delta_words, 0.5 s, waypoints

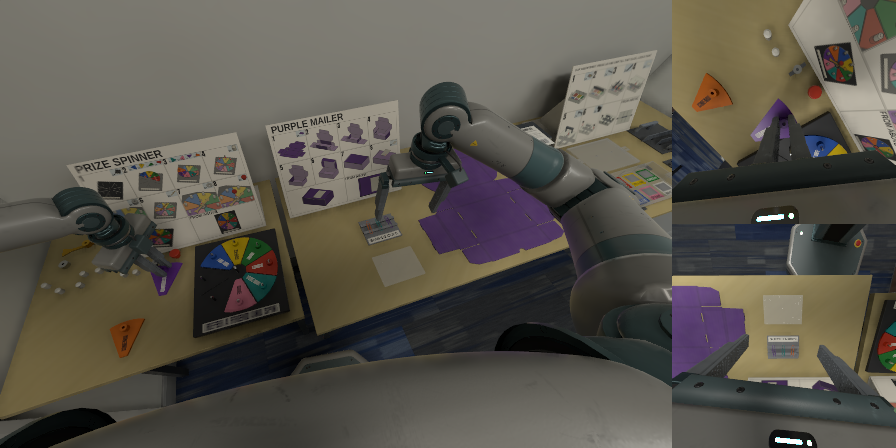R 172 498 371, 0 100 0, -99 0 -17, 128. L -465 637 279, 0 100 0, 13 0 99, 16. Base. Camera 1517, 0 83 55, 100 0 0

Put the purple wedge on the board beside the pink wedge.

R right 0 tipaway 0 L right 53 up 10 near 27 ccw 56 tipleft 1 close 16 B500500500
